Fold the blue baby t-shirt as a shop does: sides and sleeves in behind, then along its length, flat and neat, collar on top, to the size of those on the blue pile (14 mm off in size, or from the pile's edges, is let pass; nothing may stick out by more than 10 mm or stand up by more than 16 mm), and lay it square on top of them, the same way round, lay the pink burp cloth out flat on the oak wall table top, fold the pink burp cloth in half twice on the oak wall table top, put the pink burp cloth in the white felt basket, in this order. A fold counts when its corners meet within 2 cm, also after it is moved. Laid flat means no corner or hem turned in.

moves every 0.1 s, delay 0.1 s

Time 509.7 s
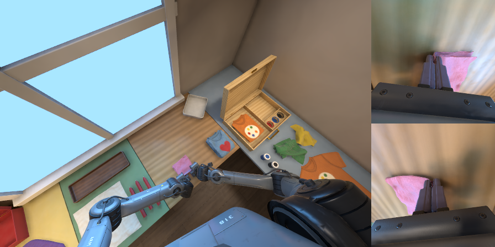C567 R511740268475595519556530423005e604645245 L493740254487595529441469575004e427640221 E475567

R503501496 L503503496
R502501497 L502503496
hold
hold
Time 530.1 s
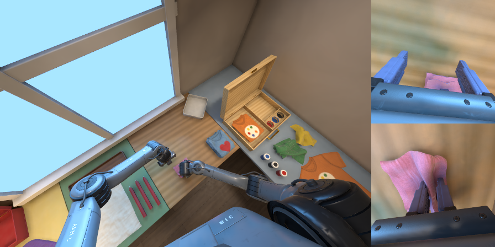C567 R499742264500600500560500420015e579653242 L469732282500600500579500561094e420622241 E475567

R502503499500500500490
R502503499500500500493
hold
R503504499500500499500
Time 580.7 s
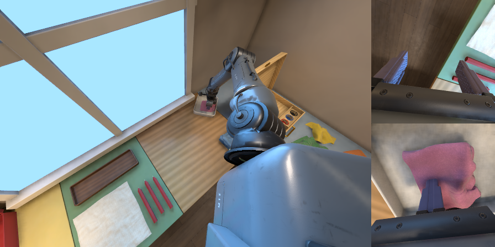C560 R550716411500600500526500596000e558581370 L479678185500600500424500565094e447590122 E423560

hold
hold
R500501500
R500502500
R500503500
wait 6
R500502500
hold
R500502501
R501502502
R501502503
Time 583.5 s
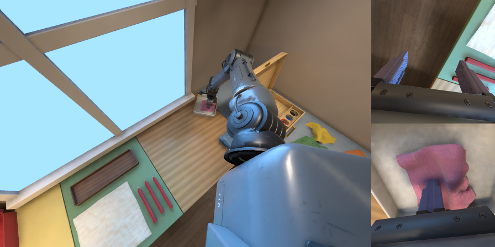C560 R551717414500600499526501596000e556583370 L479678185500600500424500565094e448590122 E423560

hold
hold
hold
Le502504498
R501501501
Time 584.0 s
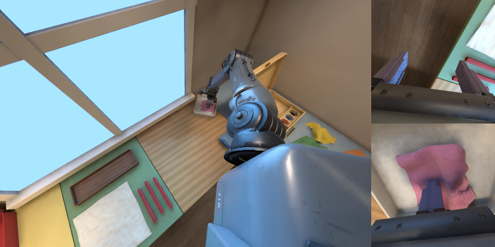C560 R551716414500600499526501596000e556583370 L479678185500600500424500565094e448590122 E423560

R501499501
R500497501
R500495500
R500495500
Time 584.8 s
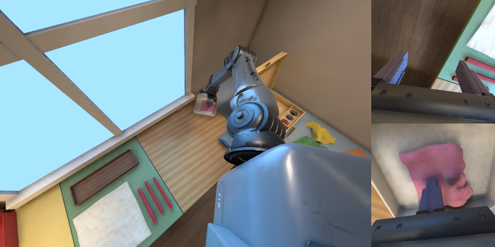C560 R550713414500600500526500596000e559580370 L479678185500600500424500565094e448591122 E423560

R500497491
R499498487
R498499485
R499500486
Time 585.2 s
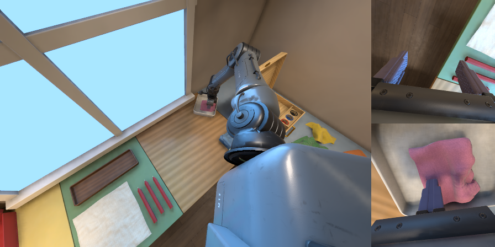C560 R550712408500600500526500596000e561576370 L479678185500600500424500565094e448591121 E423560

R499502488
R499504491
R499506494
R500507496
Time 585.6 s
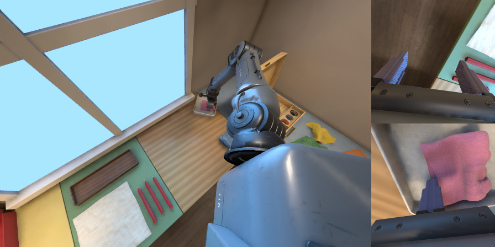C560 R550713404500600500526500596000e561576370 L479678185500600500424500565094e448591122 E423560

R500506498
R500505500
R500505500
R501504500
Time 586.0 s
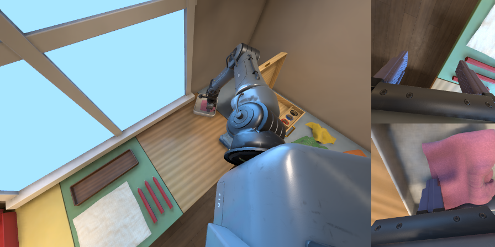C560 R550716404500600500526500596000e560578370 L479678185500600500424500565094e448591122 E423560

R500503500
R500503500
hold
hold
hold
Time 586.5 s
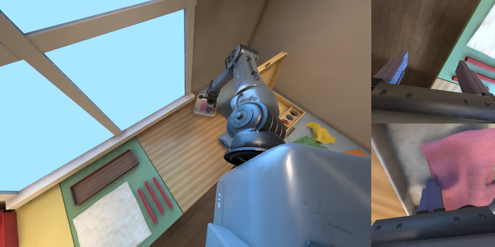C560 R550717404500600500526500596000e559579370 L479678185500600500424500565094e448591121 E423560

hold
R500501500
R500500500
hold
hold
R500501500
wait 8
R501500501
R502500501
R503501501
R503501501
R504501502
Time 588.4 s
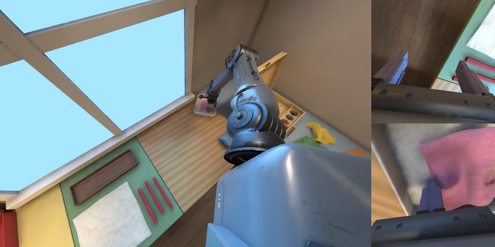C560 R550717404500600500526500597000e560579370 L479678185500600500424500565094e448591121 E423560

R504500502
R504500502
R504501502
R502501501
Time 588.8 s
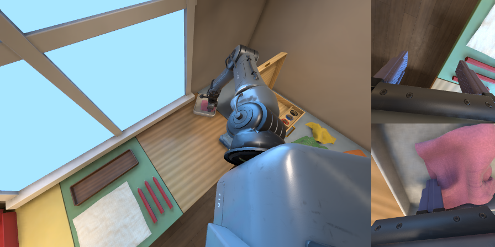C560 R552717405500600500526500597000e560579370 L479678185500600500424500565094e448591122 E423560

R503501501
hold
R504501501
hold
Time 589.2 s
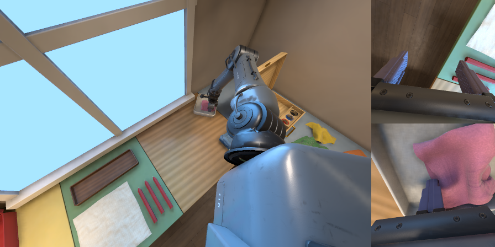C560 R552717405500600500526500597000e560579370 L479678185500600500424500565094e448591121 E423560

hold
hold
hold
R502500500
R502499500
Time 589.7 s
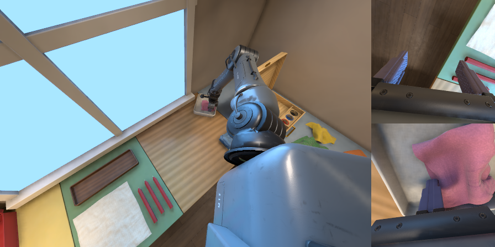C560 R553717405500600500526500597000e560579370 L479678185500600500424500565094e448591121 E423560

R501498500
R499496500
R499494500
R500493500500500500510
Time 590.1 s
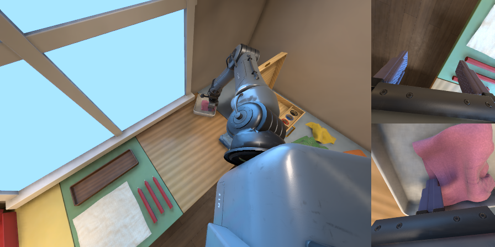C560 R553715405500600500526500596000e560578370 L479678185500600500424500565094e448591122 E423560

R500491500
R499489499500500500521
R499487497
R499485497500500500518
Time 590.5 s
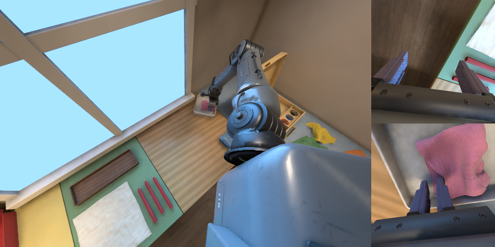C560 R553710405500600500526500596021e563573370 L479678185500600500424500565094e448591122 E423560

R500485498
R500487498500500500519
R501489498
R503491500500500500520
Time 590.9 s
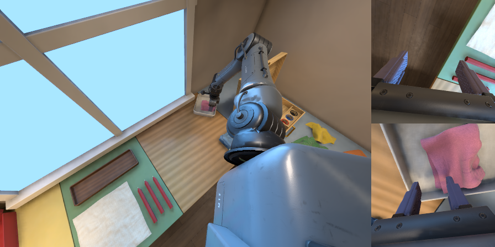C560 R553705404500600500526500596054e566569369 L479678185500600500424500565094e448591121 E423560

R504493501
R504494501500500500513
R504496501
R504497501
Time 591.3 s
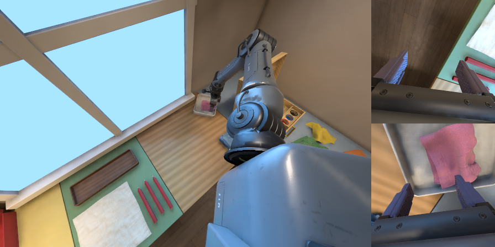C560 R554702404500600501526499596080e568565369 L479678185500600500424500565094e448591121 E423560

hold
hold
hold
R499502500500500500489
R499505499500500500473
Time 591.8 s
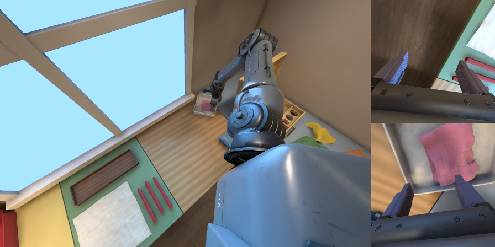C560 R555701404500600500526500596080e568565369 L479678185500600500424500565094e448591122 E423560

R499507499
R499508499500500500460
R498509499500500500460
R498509498500500500460
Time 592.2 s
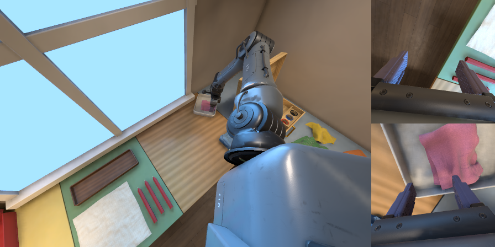C560 R554705404500600500526500596057e566568369 L479678185500600500424500565094e448591122 E423560

R499510498500500500460
R499510499500500500465
R499510499
R500511499500500500487
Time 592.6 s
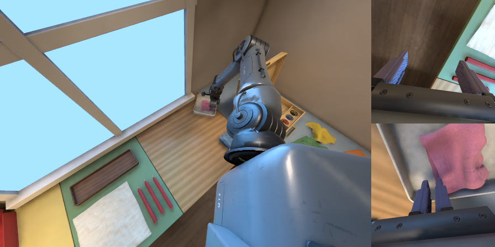C560 R554709403500600500526500597004e564572370 L479678185500600500424500565094e448591122 E423560

R501510499
R500509499
R499508500
R499507500
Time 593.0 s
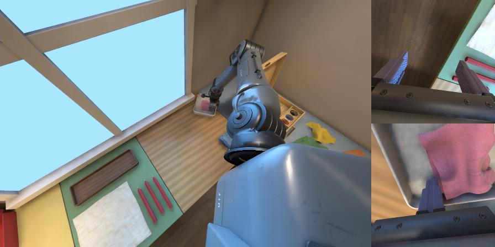C560 R554713403500600500526500596000e563574370 L479678185500600500424500565094e448591122 E423560

R500506500
R501505500
R500505500
R500504500
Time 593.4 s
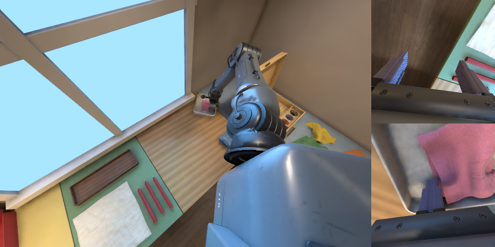C560 R554716403500600500526500596000e561577370 L479678185500600500424500565094e448591122 E423560

R500503500
hold
hold
R500501500
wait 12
R501502500
R501501500
R502501501
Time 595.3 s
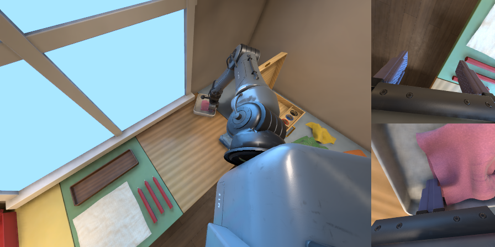C560 R554717403500600500526500597000e561578370 L479678185500600500424500565094e448591122 E423560

hold
R503501502
R504501502
R505501503
R504501503
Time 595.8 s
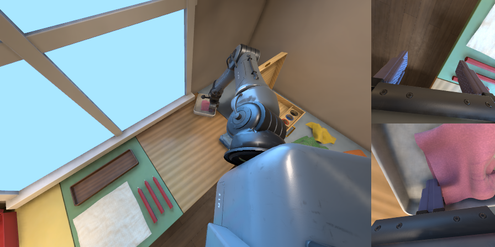C560 R555717404500600500526500597000e561578370 L479678185500600500424500565094e448591122 E423560

R504501502
R505501502
R505500503
R504500502
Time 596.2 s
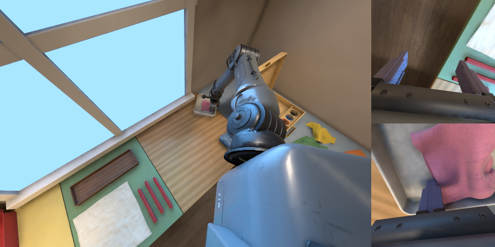C560 R556717404500600500526500596000e561578370 L479678185500600500424500565094e448591122 E423560

R503501502
R502501501
hold
hold
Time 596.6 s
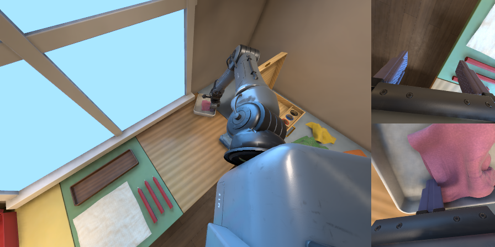C560 R556717405500600500526500596000e561578370 L479678185500600500424500565094e448591122 E423560

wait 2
R501500500
R501498499
R500496499
R499495500
R499494500
